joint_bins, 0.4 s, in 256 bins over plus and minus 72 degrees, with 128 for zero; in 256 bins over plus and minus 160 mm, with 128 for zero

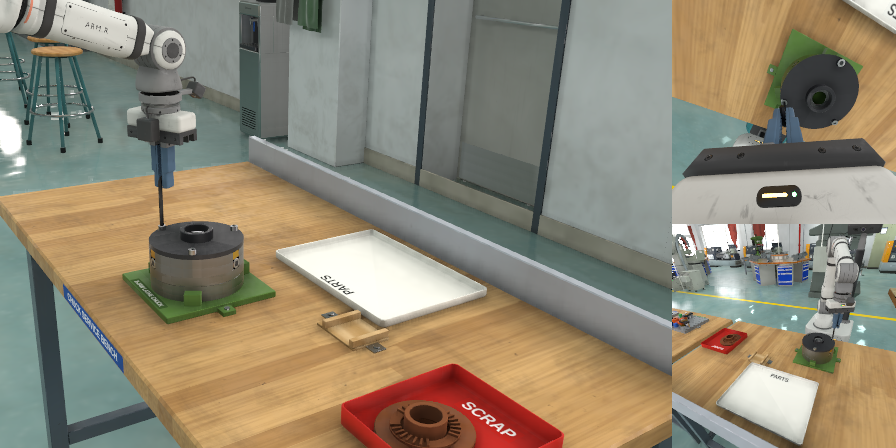R joints -19 9 99 0 72 -13, 499 146 184, 0 -1 -100, 53 -85 1, 6. Torso joints 347. Camera 98 -1075 580, 49 80 -35, 86 -51 4

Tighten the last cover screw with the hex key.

128 129 127 128 129 118 106 128
